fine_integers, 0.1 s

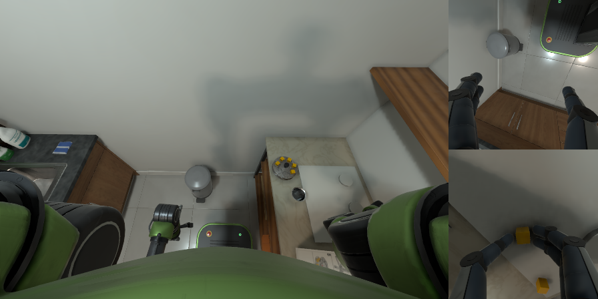R 170 -651 854, 3 -2 -100, 87 -49 3, 30, tips 0 -24 145, 12 23 146, -12 23 147. L 172 230 953, 28 9 -96, -96 -6 -28, 126, tips 0 75 145, 12 -74 147, -12 -74 147. Base. Camera 97 0 1821, 50 1 -87, 3 -100 0
16965,-65121,85398,26803,15748,197,2997,0,-2412,14528,1152,2335,14635,-1151,2255,14667,17230,23035,95307,-21114,19531,-2060,12610,0,7515,14545,1151,-7404,14656,-1152,-7404,14656,0,0,0

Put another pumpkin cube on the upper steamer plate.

16966,-65124,85379,26804,15748,199,2835,0,-2215,14526,1152,2139,14632,-1151,2010,14665,17232,23018,95311,-21122,19535,-2055,12610,0,7519,14542,1151,-7410,14652,-1152,-7410,14652,6,1,0
